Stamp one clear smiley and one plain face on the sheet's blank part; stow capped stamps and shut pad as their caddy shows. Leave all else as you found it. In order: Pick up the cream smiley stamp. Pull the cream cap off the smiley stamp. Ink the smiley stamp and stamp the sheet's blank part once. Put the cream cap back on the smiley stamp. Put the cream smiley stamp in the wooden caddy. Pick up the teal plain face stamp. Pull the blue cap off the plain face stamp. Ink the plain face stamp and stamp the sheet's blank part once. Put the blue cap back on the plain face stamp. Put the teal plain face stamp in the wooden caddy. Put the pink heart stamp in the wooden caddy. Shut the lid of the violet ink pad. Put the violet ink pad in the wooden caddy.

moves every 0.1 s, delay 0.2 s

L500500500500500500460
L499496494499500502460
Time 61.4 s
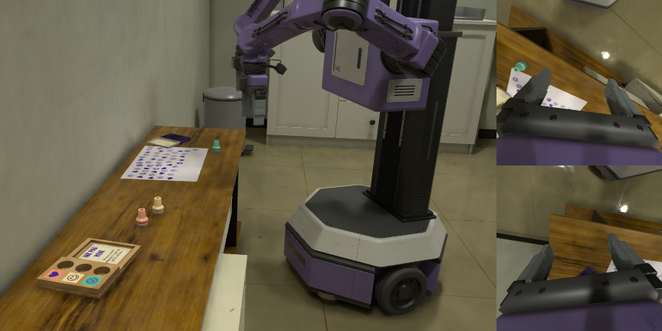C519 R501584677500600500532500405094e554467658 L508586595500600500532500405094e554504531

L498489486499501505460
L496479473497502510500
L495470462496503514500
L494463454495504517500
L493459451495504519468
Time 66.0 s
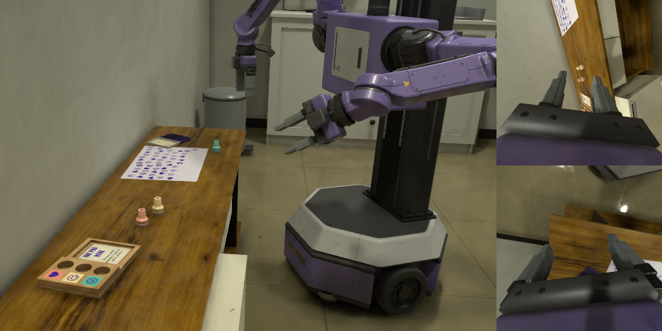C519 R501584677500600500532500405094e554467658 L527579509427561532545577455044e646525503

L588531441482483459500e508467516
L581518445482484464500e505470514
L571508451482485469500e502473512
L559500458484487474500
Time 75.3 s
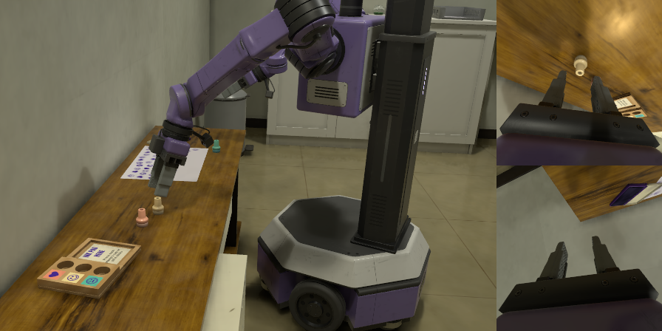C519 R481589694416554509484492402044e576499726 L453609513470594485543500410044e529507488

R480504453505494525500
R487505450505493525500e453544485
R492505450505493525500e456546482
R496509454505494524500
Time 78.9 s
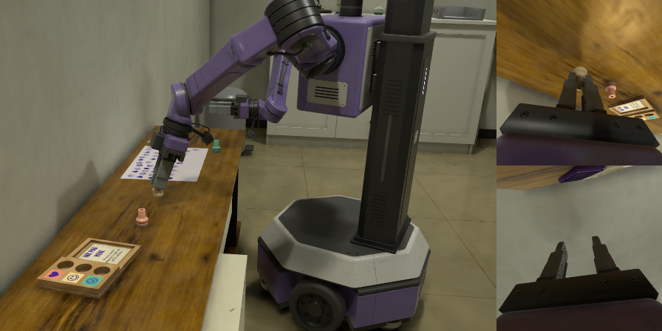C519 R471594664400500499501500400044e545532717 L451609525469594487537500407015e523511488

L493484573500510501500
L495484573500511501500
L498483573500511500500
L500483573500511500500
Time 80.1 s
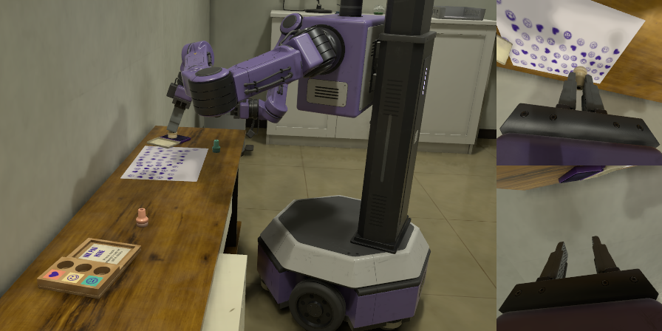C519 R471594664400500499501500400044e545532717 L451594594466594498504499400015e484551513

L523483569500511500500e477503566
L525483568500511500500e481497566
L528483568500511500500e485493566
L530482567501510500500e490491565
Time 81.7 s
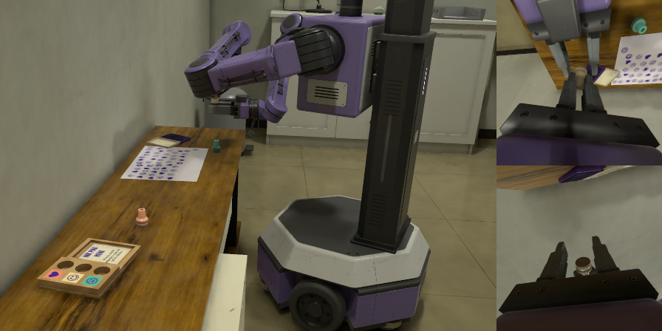C519 R471594664400500499501500400044e545532717 L476585664468594511466500406015e476555579

hold
R500500500500500500460
R500500500500500500460
R500500500500500500473
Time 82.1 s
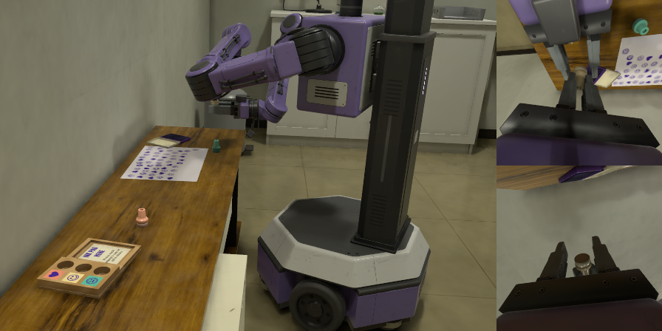C519 R471594664400500499501500400044e545532717 L476587664468594511466500406015e476557579

R500500501
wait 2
L500490499
L498480499
L491473498500503500500e495485500
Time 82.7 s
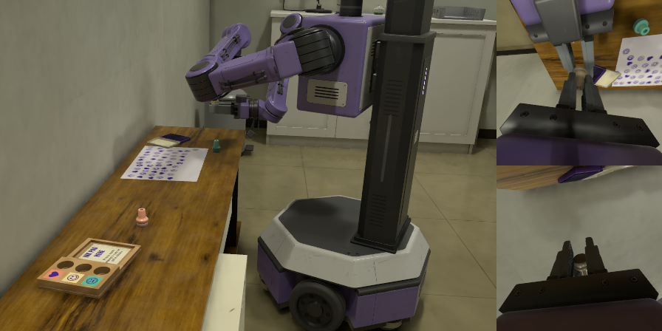C519 R471594664400500499501500400024e545532717 L476587665468594512466500406015e476557579

L481476498500506500500e496492496
L470489496500510500500e499507491
L463505495500512500500
L460525495500514500500
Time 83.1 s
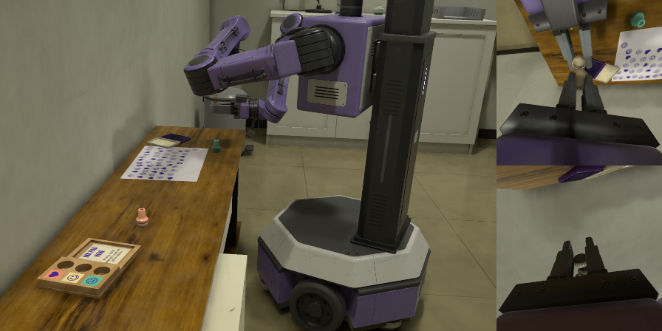C519 R471594664400500499501500400024e545532717 L474580664468594512464500407015e475553579

L458541495500516501500e507532480
L458552495500518501500e509534479
L458557494500519501500e509531479
L459558494501519501500e508525481
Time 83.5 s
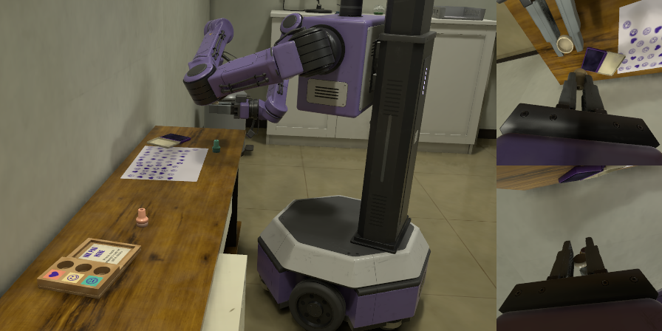C519 R471594664400500499501500400024e545531717 L461585663471594516451500413015e475559574

L462557495501518501500e507520484
L470550496501515501500e507516489
L480542497501511501500
L490532499501507500500
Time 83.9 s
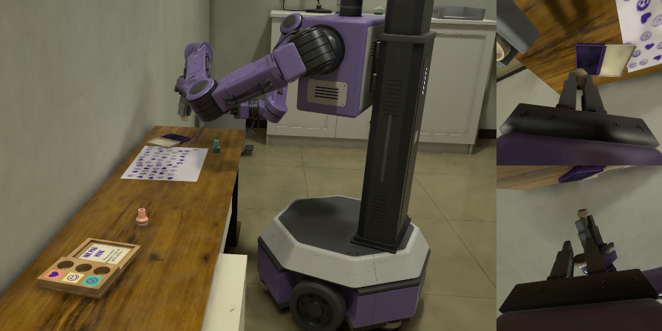C519 R471594664400500499501500400024e545531717 L448603661475594522434500425015e478568568

L496524500
L499514500500501500500
L500507500
hold
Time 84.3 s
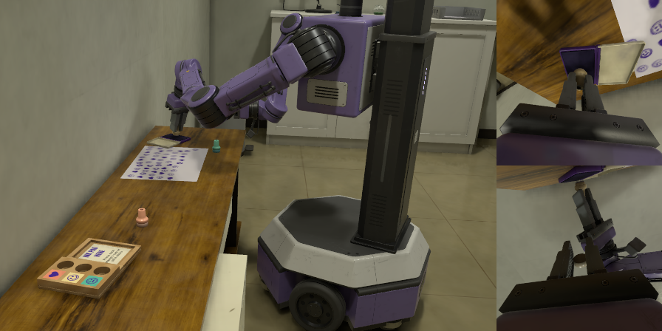C519 R471594664400500499501500400024e545531717 L443615660477594525427500432015e480571566

hold
L501494498
L503487494e498499495
L510483482500499500500e498501481
L518485468500497500500e499504467
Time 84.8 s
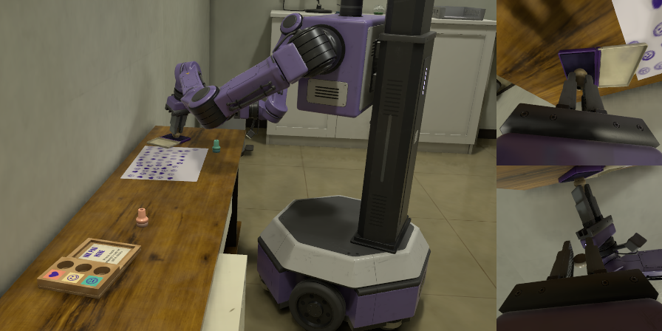C519 R471594664400500499501500400024e545532717 L443616660477594525427500432015e480571566

L525492455500496500500e501506453
L528498447499496500500e503505446
L531501443499496499500e506503442
L532502441499495499500e509500441
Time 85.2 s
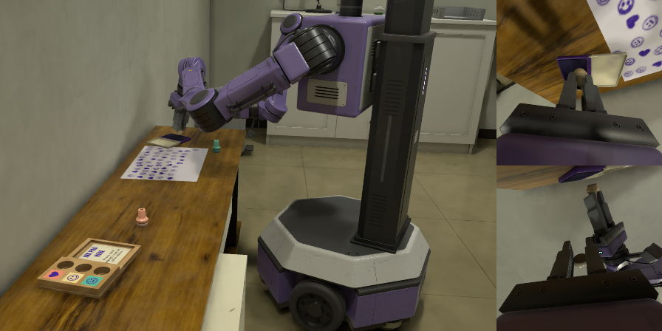C519 R471594664400500499501500400024e545531717 L447611652476594525428500430015e479572558

L532503441499495499500e512497440
L532505443500495499500e514493442
L527509452e514493451
L520513464499497499500
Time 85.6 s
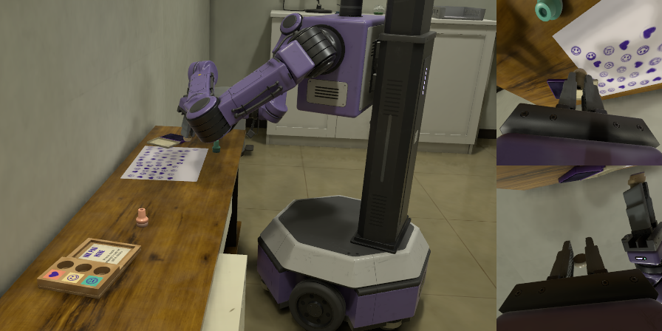C519 R471594664400500499501500400024e545531717 L457611634475594524432500427015e482573539

L512512478
hold
hold
hold
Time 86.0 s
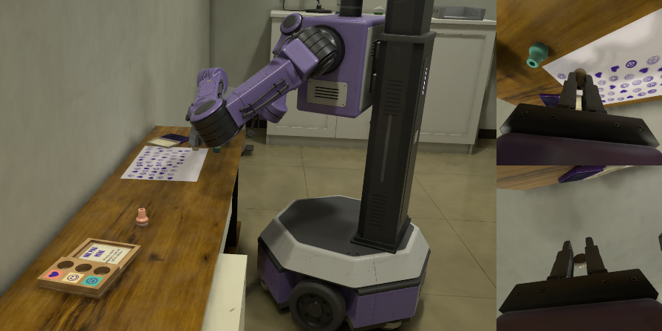C519 R471594664400500499501500400024e545532717 L464615621474594522434500424015e486571526

hold
L500504500
L500508500
L500511500
L500510500
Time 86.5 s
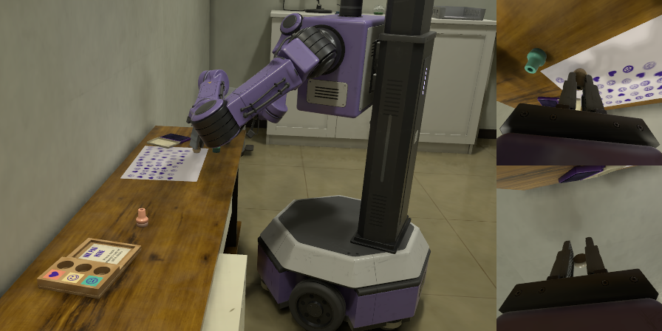C519 R471594664400500499501500400024e545532717 L465616620474594522435500424015e486571525

L500507500
hold
L501504500500500500500
hold
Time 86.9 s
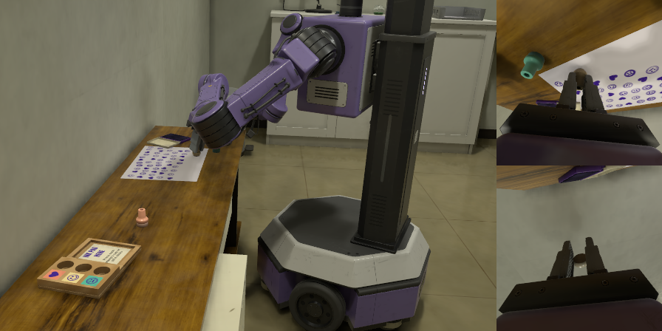C519 R471594664400500499501500400024e545532717 L465618620474594522435500424015e487571525

hold
hold
L501491503500498499500
L502478508500497499500e494499511
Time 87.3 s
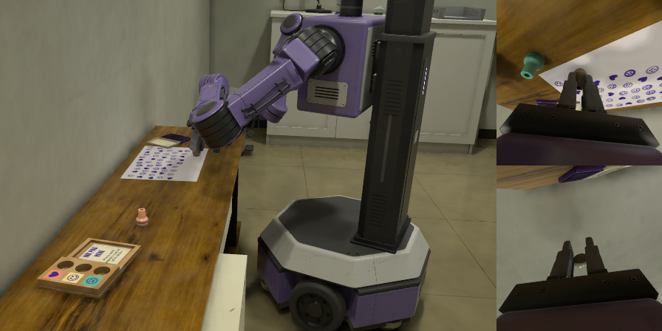C519 R471594664400500499501500400024e545532717 L465618620474594522435500424015e487571524

L505462522500494500500e487500528
L509452535500491500500e481499546
L511447546500489500500e476494561
L512446551500488500500e475487568
